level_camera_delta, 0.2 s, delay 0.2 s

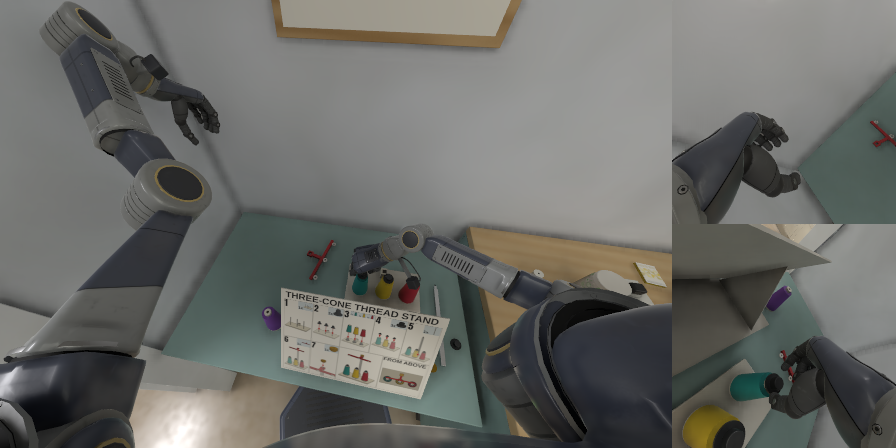R 85 663 328, -2 98 20, -99 1 -16, 23, tips 15 20 124, 15 73 126, 6 43 73, -10 40 65, -22 40 58. L -337 305 538, 3 100 -5, -41 -3 -91, 50, tips 15 -15 124, 21 -79 126, 4 -79 125, -12 -80 122, -27 -82 109. Base. Camera 822, 0 78 62, 100 0 0

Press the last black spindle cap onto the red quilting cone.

R502479500499499499501t500499500i500500500m500500501r500500501l501500501 L500500500500500500501t500500500i500500500m500500500r500500500 B500500500
